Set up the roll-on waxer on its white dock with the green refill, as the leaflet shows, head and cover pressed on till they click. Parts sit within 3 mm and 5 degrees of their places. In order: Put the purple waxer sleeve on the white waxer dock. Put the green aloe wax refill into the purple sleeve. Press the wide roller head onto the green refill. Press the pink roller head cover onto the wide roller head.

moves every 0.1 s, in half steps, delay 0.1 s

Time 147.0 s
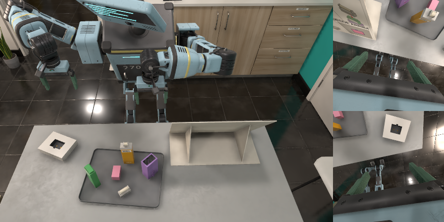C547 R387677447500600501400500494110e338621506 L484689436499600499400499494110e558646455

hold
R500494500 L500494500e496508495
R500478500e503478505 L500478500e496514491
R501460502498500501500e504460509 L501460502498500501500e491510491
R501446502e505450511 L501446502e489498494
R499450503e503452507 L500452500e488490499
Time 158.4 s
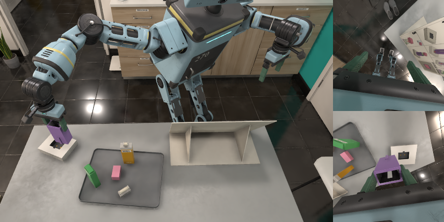C547 R387695406501600500404501527060e423621471 L617671464500600499422499438110e663646518

R425552538501510502500
R452552520
R477544508
R495536503
R502528499
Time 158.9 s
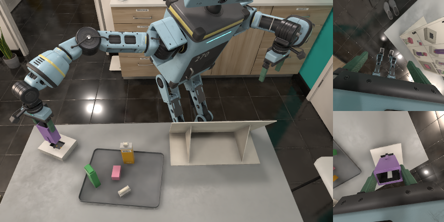C547 R369709415500600500407500536060e420634469 L617671464500600499422499438110e663646518

R502522499
R500510500
R500502500
hold
hold
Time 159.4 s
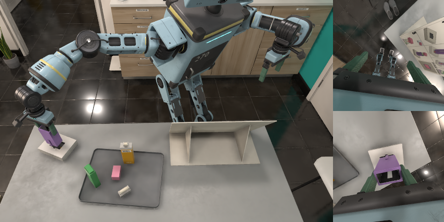C547 R370713414500600500407500536060e420636468 L617671464500600499422499438110e663646518

hold
R505504502500504500500
R510510502500506500500
R507514501
R503516501
R502524499
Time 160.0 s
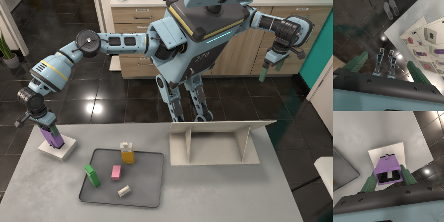C547 R371716415500600500408500538060e420636468 L617671464500600499422499438110e663646518

R502528499
R501520497
hold
R500500500
hold
R500500500
R500506500
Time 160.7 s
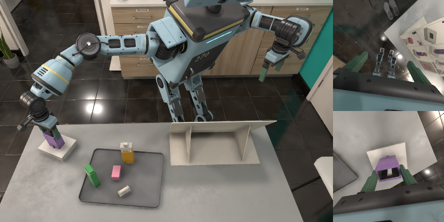C547 R371720415500600500408500538059e419638467 L617671464500600499422499438110e663646518

R500514500
R500518500
R500516500
R500512500
hold
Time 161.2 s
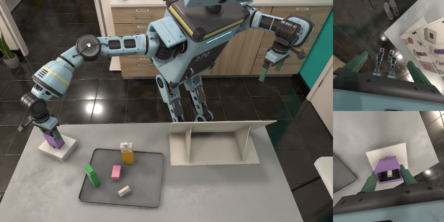C547 R371723415501600499408501538059e419640467 L617671464500600499422499438110e663646518

hold
R502506499
R502502499501500502517
R502500499
hold
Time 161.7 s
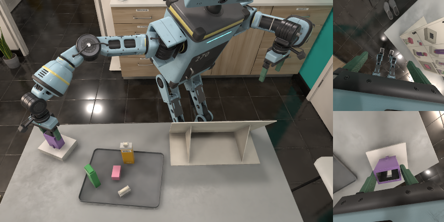C547 R371723415500600499408501538070e419639467 L617671464500600499422499438110e663646518

hold
R498498501
R498488501
R500474500
R504452498
R509438491e506462504
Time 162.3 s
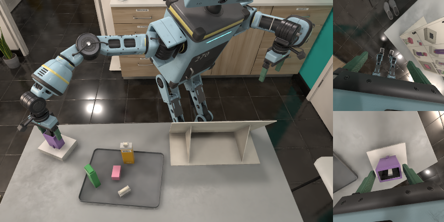C547 R371719415500600500408500538076e419636469 L617671464500600499422500438110e663646518

R532442474500506500500
R556456454500512500497
R576470436500518500500
R589476425499524498500
R596484422499528498500
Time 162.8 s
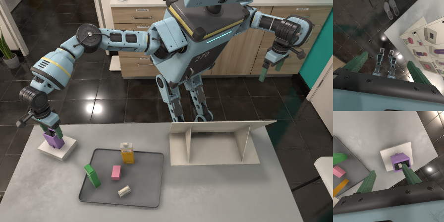C547 R384706403500600500412500548073e423627464 L617671464500600499422500438110e663646518

R597490419500530500500
R597494419500530500500
R599498418497530499497
R594504423497526499500
R588508428500522500500
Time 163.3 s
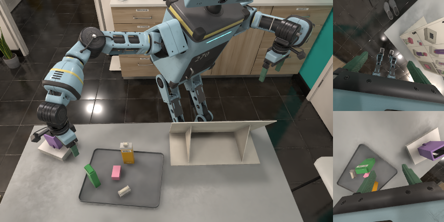C547 R408704383500600500426500568071e428627454 L617671464500600499422500438110e663646518

R570518443500514500500e521528455
R551528458e517526466
R526530479
R508528494
R500516500
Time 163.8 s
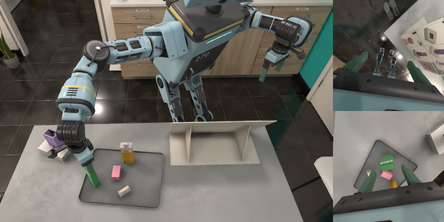C547 R424710370500600501434499575070e432634443 L617671464500600499422500438110e663646518

R500506500
hold
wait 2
R502508499500498500500
R504520498500496500494
R504534500
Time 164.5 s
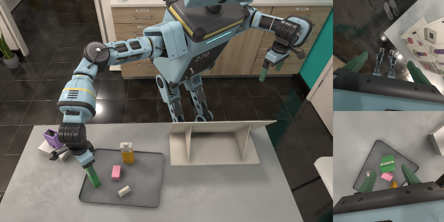C547 R424711370500600500434500575070e432635443 L617671464500600499422499438110e663646518

R502542499500498500496
R501538502
R500526500
R500512500
hold
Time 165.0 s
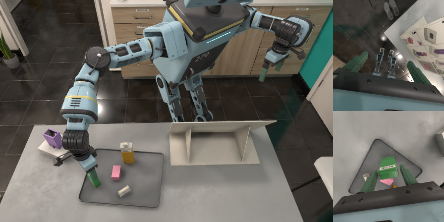C547 R424721370500600500432500574062e433639441 L617671464500600499422499438110e663646518

hold
R500500500500500500460
R500500500500500500460
R500500500500500500460
R500500500500500500460
R500500500500500500490
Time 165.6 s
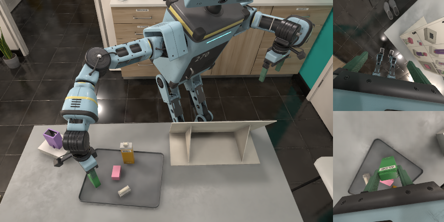C547 R424721370500600500432500574048e433639441 L617671464500600499422499438110e663646518

R500500500500500500490
R500500500500500500490
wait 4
R500488500
R498472501
R485452511
R470438525500498500500
R448430544500492500500
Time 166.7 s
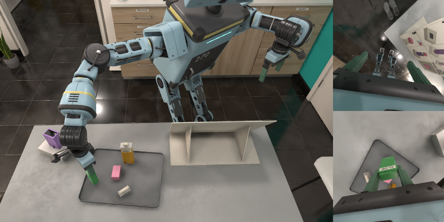C547 R422714371500600500432500574048e432636443 L617671464500600499422500438110e663646518

R431428559500484500500
R421430566500480500500
R417432568502478499500
R414436571502474499500
R414438571502474499500
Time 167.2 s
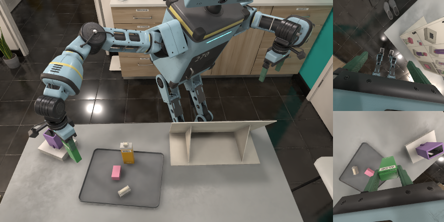C547 R401694390500600500419501559048e427621460 L617671464500600499422499438110e663646518

R412440572503474501500
R412446572501476502500
R411456573500478500500
R415468569502482499500
R433490554503490501500
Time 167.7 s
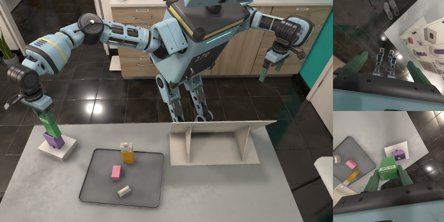C547 R378681410501600500409501541048e423621471 L617671464500600499422499438110e663646518

R453510537501494502500
R475522518
R492528506
R500528500
R502522499
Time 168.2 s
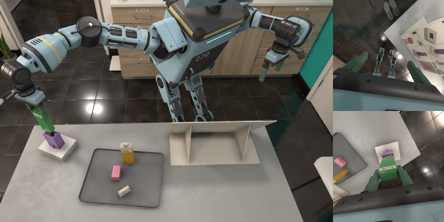C547 R371686415500600500408500538048e422625472 L617671464500600499422499438110e663646518

R500512500
hold
hold
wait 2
R502504499498500501500
R502512499
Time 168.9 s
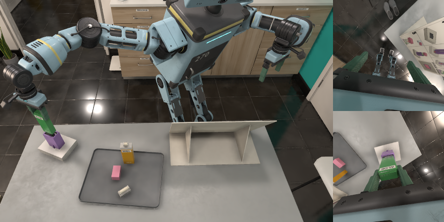C547 R371688415500600500408500538048e421625472 L617671464500600499422499438110e663646518

R500522500499500503500
R500530500
R500522500
hold
hold
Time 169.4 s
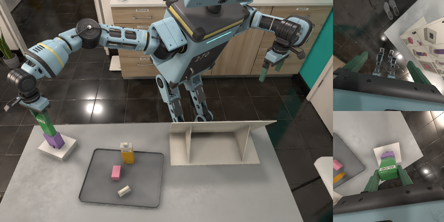C547 R371694415499600499408499538048e421627473 L617671464500600499422499438110e663646518

hold
hold
R500512500
R500528500
R502546499500498500500
R502558499e497518493
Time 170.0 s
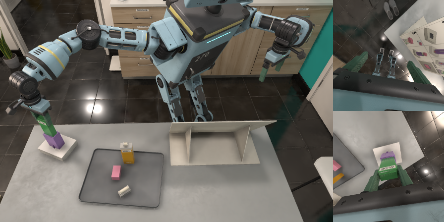C547 R371698415499600499408499538048e420628473 L617671464500600499422499438110e663646518

R502562499
R500560500
R500546500
R500532500
R500520500
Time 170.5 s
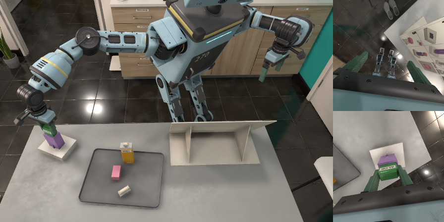C547 R371713414499600499407499538048e419634471 L617671464500600499422499438110e663646518

R501516502
hold
R502502499
hold
hold
R500502500
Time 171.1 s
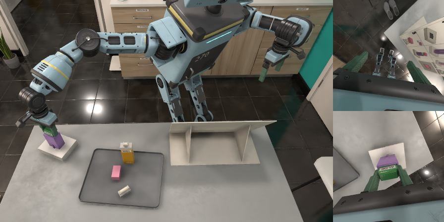C547 R371716415499600499407499538048e419636471 L617671464500600499422499438110e663646518

R500504500
hold
hold
R500502500
R500500500500500500517
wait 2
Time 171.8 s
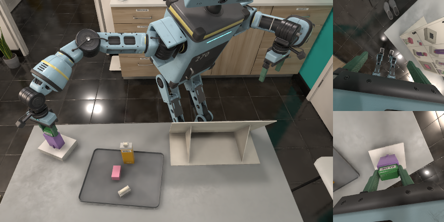C547 R371716415499600499407499538065e419636471 L617671464500600499422499438110e663646518

hold
R500498500
R500486500
R502470499
R506452495
R516444486500498500500
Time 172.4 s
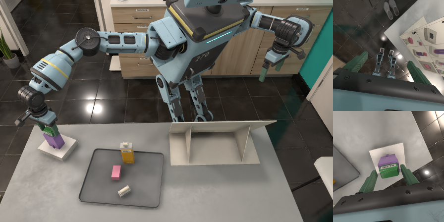C547 R371713414499600499407499538065e419634471 L617671464500600499422500438110e663646518

R542456467500490500500
R568480448500482500500
R592500432499472498500
R604514425501464497503
R611522426502460499500
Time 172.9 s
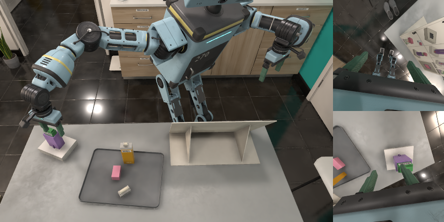C547 R388704402499600499402500522065e422629467 L617671464500600499422500438110e663646518

R613526429500458500500
R613530431499454498500
R612534432501452497500
R613536434502454499500
R611538435500454500500
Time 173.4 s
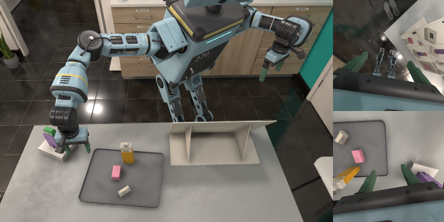C547 R415711385500600499401500485068e424633457 L617671464500600499422500438110e663646518

R610542437500456500503
R610542437500460500500
R610546437500464500500
R604550440500470500500
R587552450500482500500
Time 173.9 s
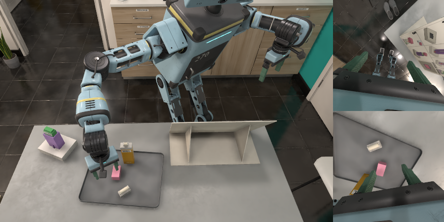C547 R447724365500600500416500446071e435651436 L617671464500600499422500438110e663646518

R564548463
R533542480498498501500
R510534493
R500518500
R500506500
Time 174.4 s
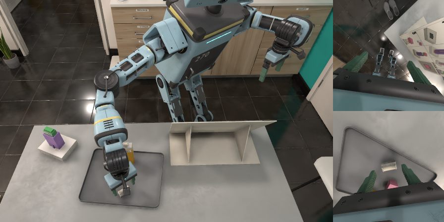C547 R458734359500600500419500441071e442659431 L617671464500600499422499438110e663646518

hold
hold
hold
R496510502500500500497
R495520504500500500493
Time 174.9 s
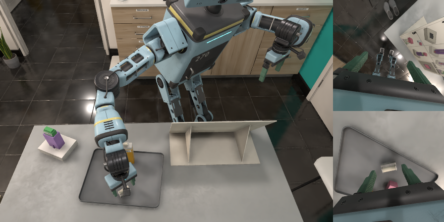C547 R458735358500600500419500441071e442659430 L617671464500600499422499438110e663646518

R497534504
R498542501
R498540501
R498528501
R500514500
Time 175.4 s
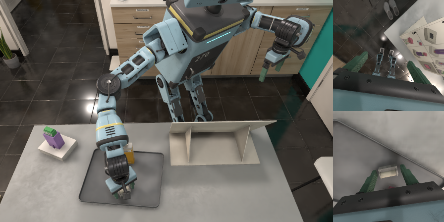C547 R457744359500600500419500441064e443662430 L617671464500600499422499438110e663646518

R500504500500500500497
hold
R500498500500500500460
R500498500500500500460
R500500500500500500460
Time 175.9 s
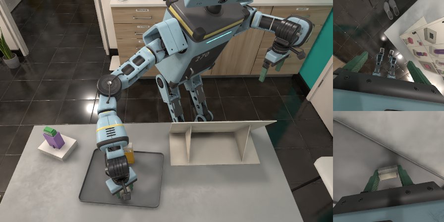C547 R457745359500600500419500441049e444663429 L617671464500600499422499438110e663646518

R500500500500500500490
R500500500500500500490
R500500500500500500490
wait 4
R500486500
R498468501
R482450509
R462442522
